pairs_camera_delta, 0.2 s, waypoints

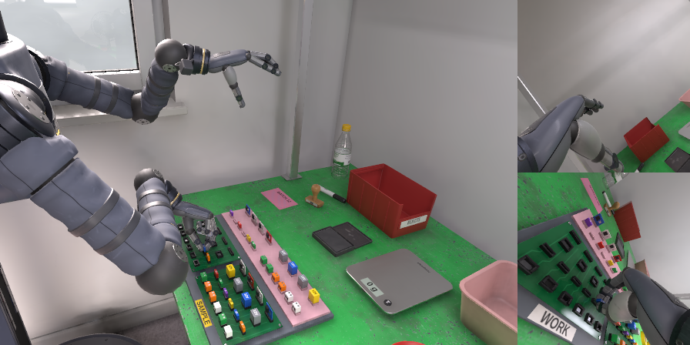R -148 196 974, 19 98 6, 92 -20 35, 0, tips 14 40 124, 21 54 125, 8 54 126, -10 43 56, -22 42 51. L 0 -212 906, 63 62 47, -75 64 16, 96, tips 15 12 123, 21 -106 124, 4 -106 125, -13 -107 122, -28 -104 102. Base. Camera 1421, 3 -89 -46

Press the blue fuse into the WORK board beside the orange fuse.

R: position x=-2 y=+9 z=+2 rotation rx=+0.3 ry=+0.2 rz=-0.4 thumb thumb_x=+8 thumb_y=+45 thumb_z=-29 index index_x=-3 index_y=-22 index_z=-12 middle middle_x=-4 middle_y=-22 middle_z=-15 ring ring_x=+0 ring_y=+0 ring_z=+0 little little_x=+0 little_y=+0 little_z=+0 | L: position x=+1 y=+0 z=+0
